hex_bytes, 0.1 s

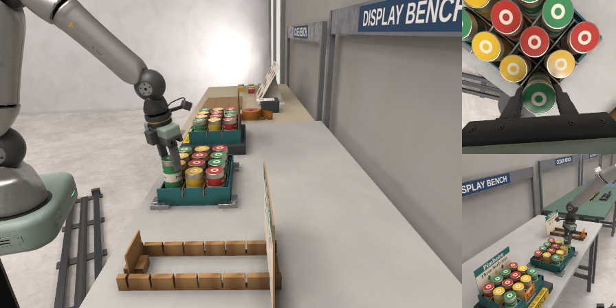R -184 332 798, 11 99 9, 67 0 -74, 51. Base. Camera 449, -2 36 93, 100 5 0

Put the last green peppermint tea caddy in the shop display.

7EA7FF897800800800A19800800800
